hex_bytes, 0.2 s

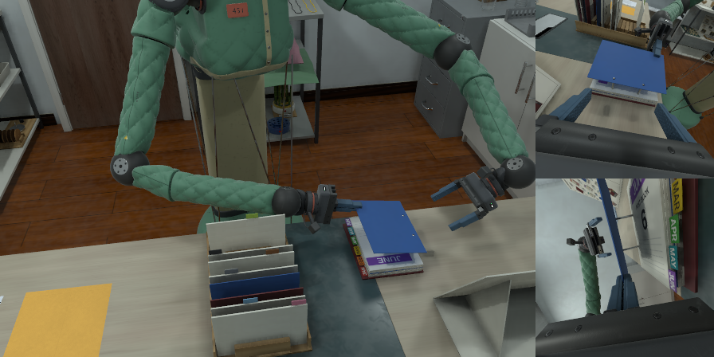R 227 915 1025, 99 15 4, -15 99 -2, 1. L 454 885 964, -84 54 -10, -12 0 99, 110. Base. Camera 1012, -2 62 79, 100 3 0

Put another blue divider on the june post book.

7FF890811800800800FFF800800800800800800000800800800
